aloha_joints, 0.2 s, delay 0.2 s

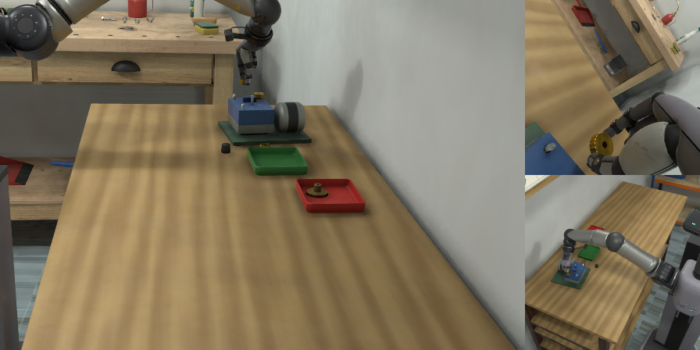R joints 153 46 -84 68 58 -84 -123, 224 -621 118, 0 -1 -100, 95 30 0, 11, tips 12 23 104, 13 55 105, 6 37 54, -8 36 48. Torso joints 714. Base. Camera -1633 -618 549, 94 -3 -34, -1 -100 4
[2.670, 0.805, -1.462, 1.179, 1.020, -1.461, -2.139, 0.14, 0.012, 0.023, 0.104, 0.013, 0.055, 0.105, 0.006, 0.037, 0.054, -0.008, 0.036, 0.048, 0.714, 0.000, 0.000, 0.000]

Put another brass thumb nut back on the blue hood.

[2.657, 0.903, -1.397, 1.001, 0.722, -1.750, -2.573, 0.00, 0.013, 0.030, 0.103, 0.014, 0.048, 0.104, 0.006, 0.037, 0.054, -0.008, 0.036, 0.048, 0.714, 0.000, 0.000, 0.000]
